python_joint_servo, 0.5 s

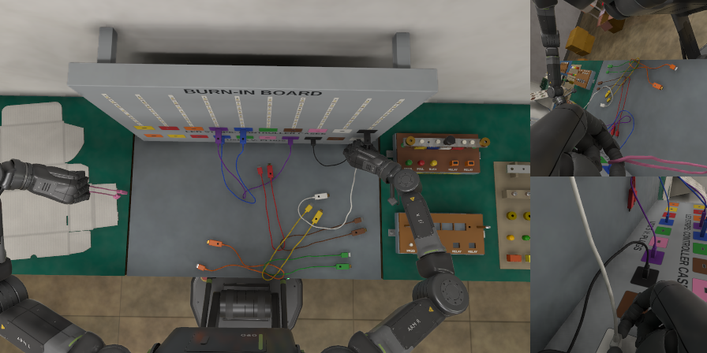R joints 43 57 -63 68 -42 33 29, 570 -364 79, 80 -1 -60, -4 100 -7, 4, tips 19 32 107, 18 58 109, 7 45 62, -10 43 55, -22 42 50. L joints 52 65 -28 86 115 -106 -102, 406 376 319, 29 -17 -94, 50 87 0, 0, tips 16 -42 107, 19 -51 108, 7 -45 63, -10 -43 56, -22 -42 51. Torso joints 382. Base. Camera 308 -67 1275, 13 -1 -99, 1 -100 1
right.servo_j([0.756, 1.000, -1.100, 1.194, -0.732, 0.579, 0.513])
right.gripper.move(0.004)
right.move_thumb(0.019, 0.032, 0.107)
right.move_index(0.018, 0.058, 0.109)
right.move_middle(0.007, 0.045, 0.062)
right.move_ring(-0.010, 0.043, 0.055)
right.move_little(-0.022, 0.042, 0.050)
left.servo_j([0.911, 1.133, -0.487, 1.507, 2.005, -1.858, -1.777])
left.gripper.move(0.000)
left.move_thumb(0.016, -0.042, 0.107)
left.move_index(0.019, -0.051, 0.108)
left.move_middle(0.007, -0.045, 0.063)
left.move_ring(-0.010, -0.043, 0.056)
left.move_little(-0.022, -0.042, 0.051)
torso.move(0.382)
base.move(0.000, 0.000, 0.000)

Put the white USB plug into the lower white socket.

right.servo_j([0.791, 0.984, -1.127, 1.170, -0.768, 0.579, 0.534])
right.gripper.move(0.000)
right.move_thumb(0.020, 0.052, 0.095)
right.move_index(0.023, 0.039, 0.096)
right.move_ring(-0.011, 0.043, 0.055)
left.servo_j([0.913, 1.130, -0.489, 1.504, 2.003, -1.860, -1.777])
left.move_thumb(0.020, -0.061, 0.094)
left.move_index(0.023, -0.033, 0.094)
left.move_little(-0.021, -0.041, 0.052)
